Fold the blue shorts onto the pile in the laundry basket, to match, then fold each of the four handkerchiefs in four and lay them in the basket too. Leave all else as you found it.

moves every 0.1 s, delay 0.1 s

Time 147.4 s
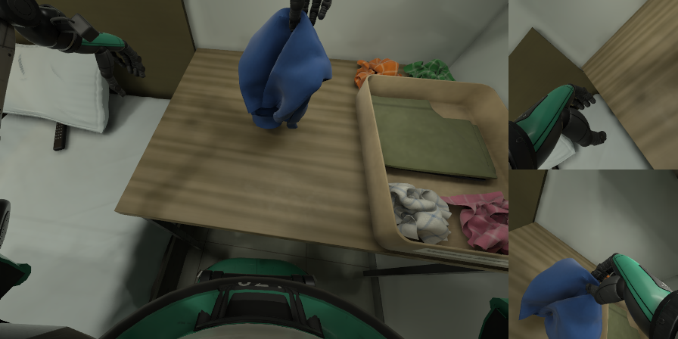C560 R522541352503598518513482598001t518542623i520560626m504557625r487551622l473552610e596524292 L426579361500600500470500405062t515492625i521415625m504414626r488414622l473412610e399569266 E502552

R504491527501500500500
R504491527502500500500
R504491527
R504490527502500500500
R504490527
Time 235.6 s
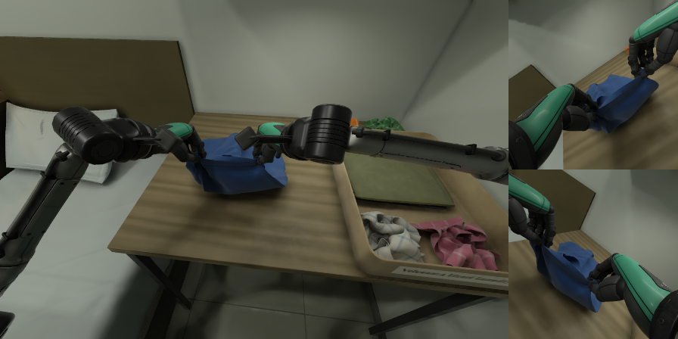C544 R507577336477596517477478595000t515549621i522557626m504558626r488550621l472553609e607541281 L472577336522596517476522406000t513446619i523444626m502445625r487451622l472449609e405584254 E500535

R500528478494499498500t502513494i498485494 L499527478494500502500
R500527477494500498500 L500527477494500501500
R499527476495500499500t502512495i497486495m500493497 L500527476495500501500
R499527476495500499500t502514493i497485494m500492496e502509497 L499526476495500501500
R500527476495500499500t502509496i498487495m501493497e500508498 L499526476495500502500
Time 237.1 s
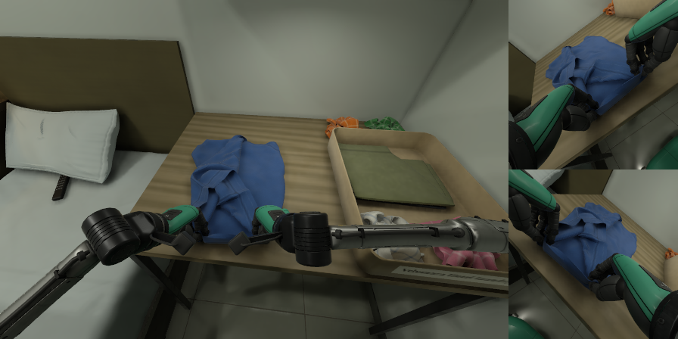C544 R507613308483599497477499597000t515549621i522557626m502558626r488549621l472552609e607556277 L471613308517598496475500403000t514447620i525444626m503445625r487451622l472449609e399586227 E500535

Rt503512495i498486495m502492497 Lt504488494i495515494m502507497
Rt502509496i497488495m502493497 Lt503496498i496511496m501505498r500497500l500497500
Lt502509503i497503498m501500499r500493500l500494500
Rl500499500 Lt501517504i498499499m501498499r501492500l501494500
Lt502519505i497499499r500494500l500494500
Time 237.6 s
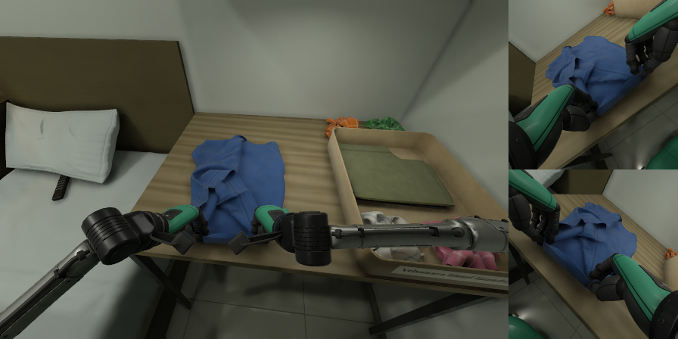C544 R507613308483599497477499597000t515549622i523557626m503558626r488549621l472552609e607556277 L471613308517598496475500403000t514448620i524443626m503444625r487446622l472445609e399586227 E500535

Lt501520505m501498500l500496500
Li498498499m501496500r500496500l500495500
L500499499t500504500i498497499m501494501r500496500l500495500
Lt500500499m500494500
Li499499500m500495501
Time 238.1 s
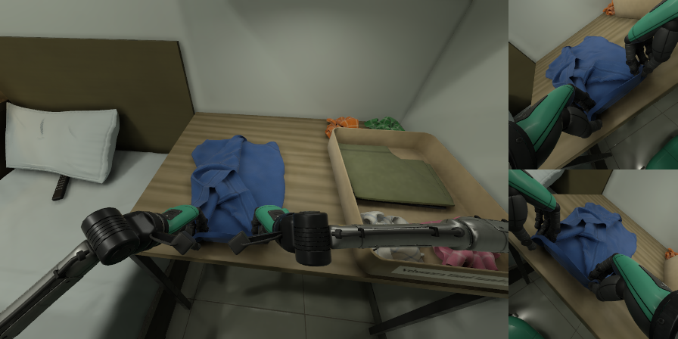C544 R507613308483599497477499597000t515549621i523557626m503558626r488549621l472551609e607556277 L472612308517598496475500403015t515469625i520438625m505439625r487439622l473437609e399586227 E500535

Lt500503500i500497500m500493501r500496500l500496500
L499499500
L499494500500500501500t499505500i500496499m500492500r500495500l500495500
L500480500501502503500t500507500i500493499m500489500r500493500l500493500
L499470504501505504500t500504500i500497499m500492500r500496500l500496500
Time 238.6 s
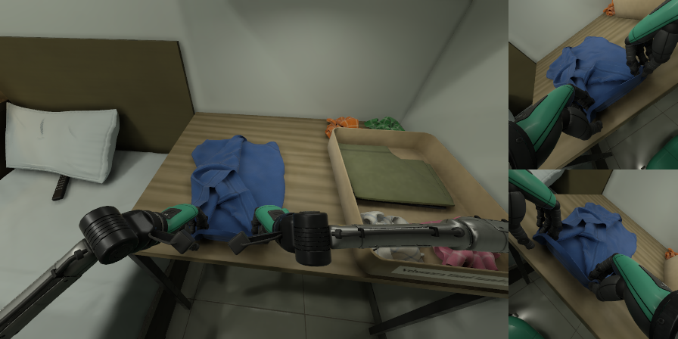C544 R507613308483599497477499597000t515549621i523557626m503558626r488549621l472551609e607556278 L471611308516599496475500403025t515472624i520431625m504432625r487434622l472432609e399586227 E500535

L497475518501508504500t500506500i500495500m500491500r500494500l500494500
L495485531501511504500t500505500i500497500r500495500l500495500
L495489537502512504500i500498501m499500500
L495490537502512504500m500503500
L497495535502512503500
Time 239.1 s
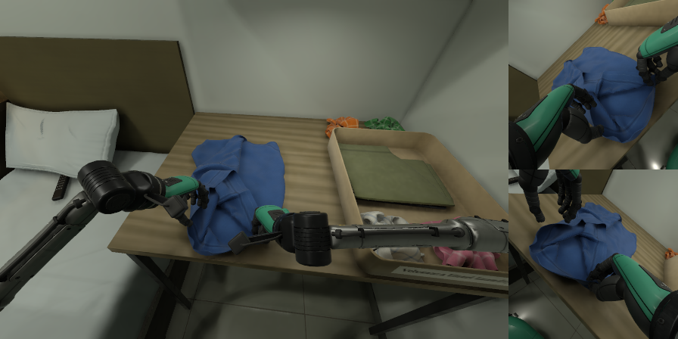C544 R507613308483599497477499597000t515549621i523557626m503558626r488549621l472551609e607556277 L469600321508600497459500409040t515480624i520425625m504423625r487426622l472424609e399584242 E500535

L499500533502511503500m500502500
L500502533502511503500
R500500500499500501500 L500502533502511502500
L500502533503511502500
L500505530503509502500
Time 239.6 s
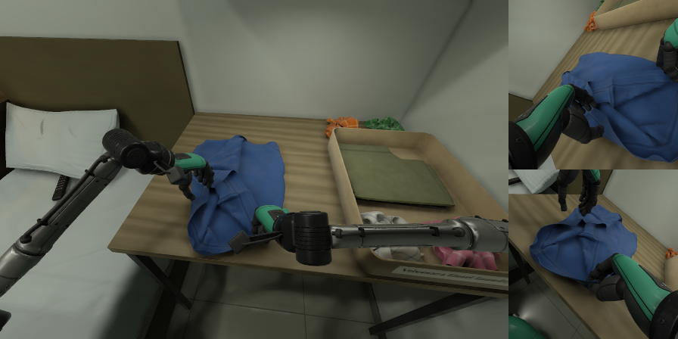C544 R507613308483598496477500597000t515549621i523557626m503558626r488549621l472551609e607556277 L468600339502600498440499420039t515480624i520426626m504426625r487426622l472424609e404582256 E500535

L500512522502505501500
L500517513
L500512505
hold
hold
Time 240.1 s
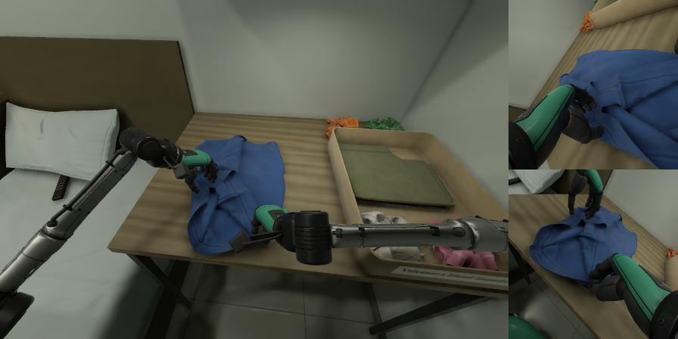C544 R507613308483598496477500597000t515549621i523557626m503558626r488549621l472551609e607556277 L468606347500600500435500424039t515480624i520426626m504426625r487426622l472424609e409582262 E500535

L500509502500500500500
L501518504
L501517503
L501510501
L500508500
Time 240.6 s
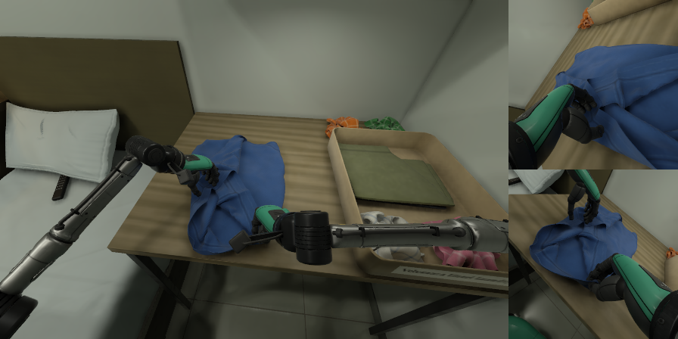C544 R507613308483598496477500597000t515549621i523557626m503558626r488549621l472551609e607556277 L468612349500600500435500424039t515480624i520426626m504426625r487426622l472424609e410583261 E500535

L500507499
Li501500500
L500501500
hold
Lt500497500i500502500r500504500l500504500
Lt500492499i500504499m500502500r500506500l500506500
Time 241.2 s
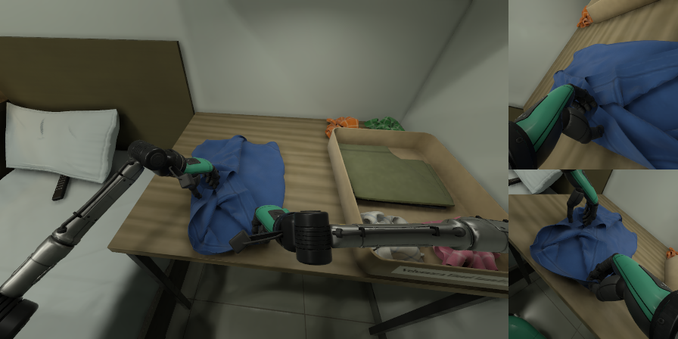C544 R507613308483598496477500597000t515549621i523557626m503558626r488549621l472551609e607556277 L468614349500600500435500424039t515480624i521426626m504426625r487426622l472424609e410584260 E500535

Lt501487498i500507499m500503500
Lt501488498i500507499m500504500r500504500l500504500
Lt501490497i500506499m500504499r500503500l500503500
Lt500496499m500504499r500503500l500504500
Lt499500500i500502500m500503500r500503500
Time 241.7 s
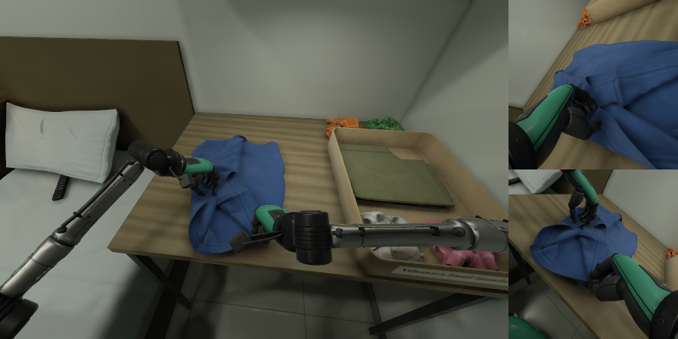C544 R507613308483598496477500597000t515549621i523557626m503558626r488549621l472551609e607556277 L468614349500600500435500424018t516465622i521435624m504430624r487433622l472431609e410584260 E500535

Lt499504502i500500501m500501501
Lt500499500i500502500m500502500r500502500l500502500
Lt500497500i500503500m500502500r500502500l500502500
Lt501494498i500504499m500503499r500503500l500503500
hold
Lt501492498i499505499m500504499r500502500l500502500
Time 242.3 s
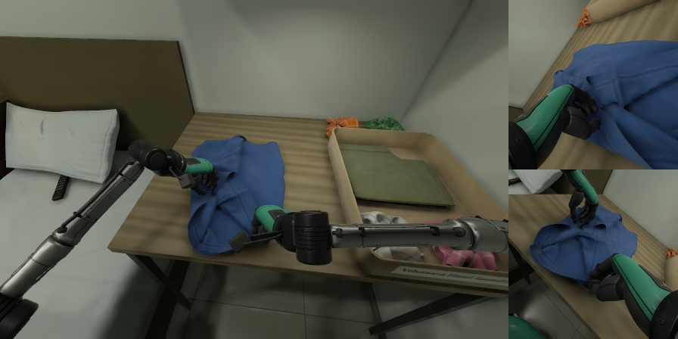C544 R507613308483598496477500597000t515549621i523557626m503558626r488549621l472551609e607556277 L468614349500600500435500424013t516464622i521438624m504434625r487437622l472435609e410584260 E500535

hold
Lt501487496i499507498m500504499
Lt501488495i500508497m500505499r500502500l500502500
Lt501485494i500510497m500505499r500503500l500503500
Lt501487494
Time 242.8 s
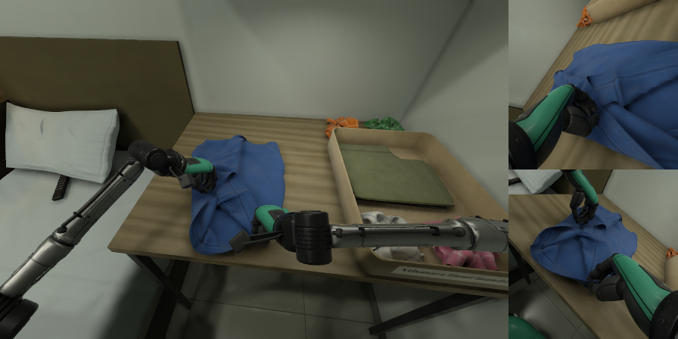C544 R507613308483598496477500597000t515549621i523557626m503558626r488549621l472551609e607556277 L468614349500600500435500424001t517456620i520442624m504439623r487439622l472437609e410584260 E500535

Lt502480490i499514495m501505499r500502500
Li499515495m501505499r500502500l500502500
Lt503478488i499517493m500506498r500502500
Lt503477487i500518493m500506498r500503500l501503500
Lt503475487i500519493m500506498
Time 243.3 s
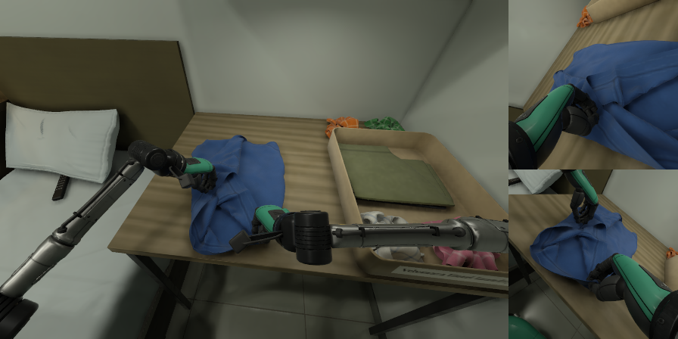C544 R507613308483598496477500597000t515549621i523557626m503558626r488549621l472551609e607556277 L468614349500600500435500424000t516455621i519441624m504443623r487443622l472441609e410584260 E500535

hold
Lt503475486m500506497r500502500l500502500
Lt504474485i500521491m501507497r500502500l500502500
L500497499500501500500
L499491497501502499500m501506498
L498486497502503498500t503478488i492516493m500507498r500501500l500501500
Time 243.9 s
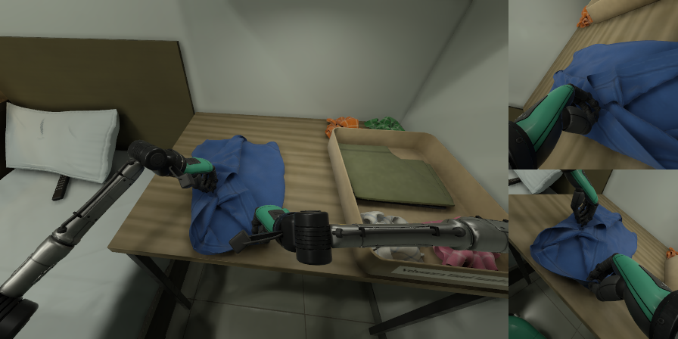C544 R507613308483598496477500597000t515549621i523557626m503558626r488549621l472551609e607556277 L468614349500600500435500424000t517451619i528445624m505445623r487447622l473445609e410584260 E500535

L497485496502504498500
L496486497502504499500m500507497r500501500l500501500
L497486497501504499500t504478487i494519491m501508496r500502499l500502500
L498489497501503499500m501509496
L499494498i496521491
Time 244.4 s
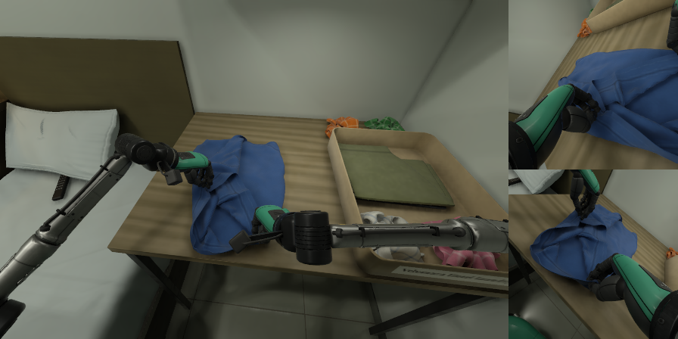C544 R507613308483598496477500597000t515549621i523557626m503558626r488549621l472551609e607556277 L467607347503600503430504429000t514448619i523443625m504444624r487448622l473446609e407582260 E500535

Lr500501500
Lt509481489
Li499507496m500513494
Li498506497l500501500
Li499507497m501513494
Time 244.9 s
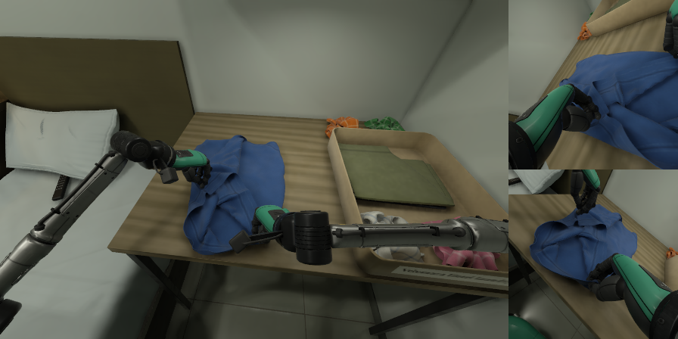C544 R507613308483598496477500597000t515549621i523557626m503558626r488549621l472551609e607556277 L467605347503600504429505430000t513444617i521456621m504442626r487450621l473448609e406581259 E500535

Li501508496r500499500l500499500
Ll500499500
hold
Lt508487493i502505498m501513494
Lt507493496i502502500m501511495
L500499500500498500500t505496497i502500501m501510495r500499500l500499500
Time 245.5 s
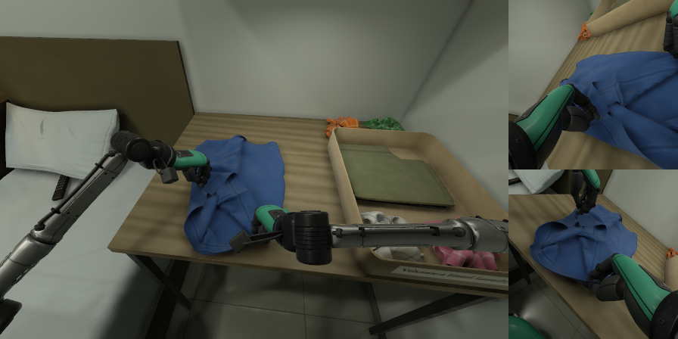C544 R507613308483598496477500597000t515549621i523557626m503558626r488549621l472551609e607556277 L467605347503600504429505430000t511444618i521456621m503440627r487449621l472447609e406581259 E500535

L499499501500495500500t502506502i502495503m501507497r500498500l500497500
L499500502500493500500t501520505i502486505m501499498r500492500l500491500
L499501501500492500500t500519505i503486505m501501499r500494500l500495500
L499501501500492500500t500520504i502485504m500496499r500492500l500494500
L499500501500492500500t501510502i500493501m500498500r500496500
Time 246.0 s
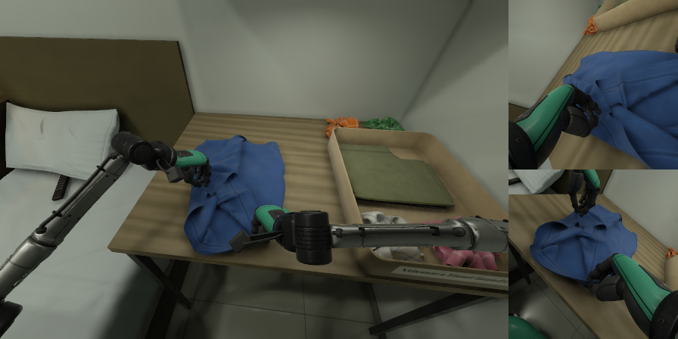C544 R507613308483598496477500597000t515549621i523557626m503558626r488549621l472551609e607556277 L466605347503600504437505422004t512461622i524443627m504442625r487442621l472441609e406582259 E500535

L499500501500492500500t501507501i499493500m500494500r500494500l500493500
L499500501499492500500t501503501i499497499m500497500r500497500l500496500
L499500501499492500500t501506501i498495499m500494500r500494500l500493500
L500500501500493501500t501503501m500497500r500497500l500497500
L500500501500493501500t501506501i499495500m500495500r500494500l500494500
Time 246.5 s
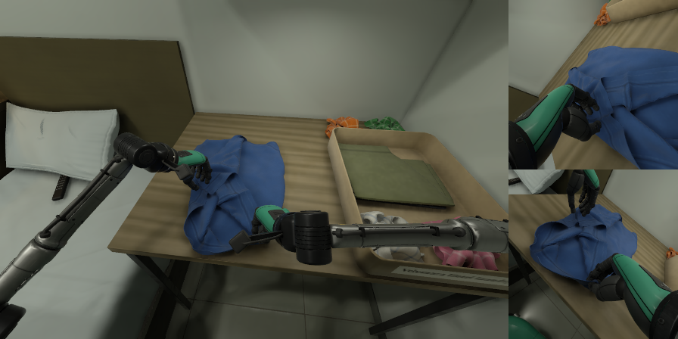C544 R507613308483598496477500597000t515549621i523557626m503558626r488549621l472551609e607556277 L466606348503600503449504414021t514471624i522435626m504435625r487435621l472433609e407583258 E500535

L499500502500492500500t501501500i499498500m500498500r500498500l500499500
L499500501500492500500t501505500i499495499m500495500r500495500l500494500
L499500501500492500500t501510500i499490499m500490500r500491500l500490500
L499510502t500515500i500485499m500486500r500487500l501488500
L498524504500498501500t500515500i500486500m500486500r500487500l500487500
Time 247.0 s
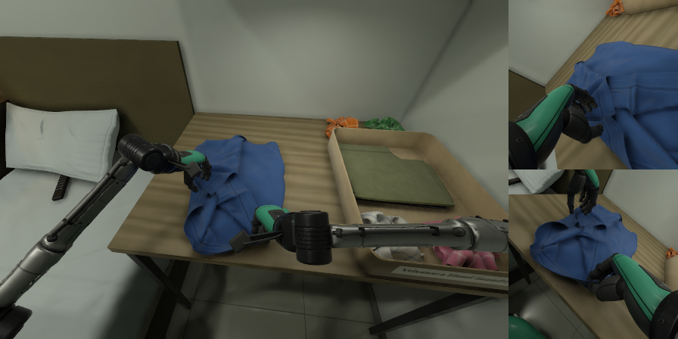C544 R507613308483598496477500597000t515549621i523557626m503558626r488549621l472551609e607556277 L465606349502600504461504408039t515480624i521426625m504426625r487426621l472423610e409584258 E500535

L498526503r500491500
L499516502r500495500l500495500
L500508500
L500507499
L500505500l500499500
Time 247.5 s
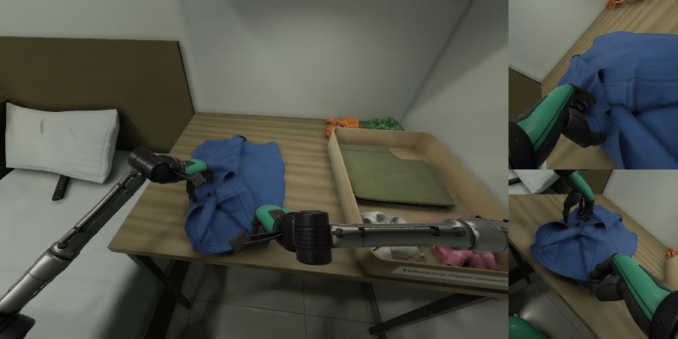C544 R507613308483598496477500597000t515549621i523557626m503558626r488549621l472551609e607556277 L465615350501600504462504408062t515492624i521415625m504415625r487414621l472412610e410586256 E500535

Ll500500499
hold
L500500500t500498500i500501500m500501500r500501500l500498499
Lt500495500i500502500r500506500l499502499
Lt501490500i500504500m500502500l499504499
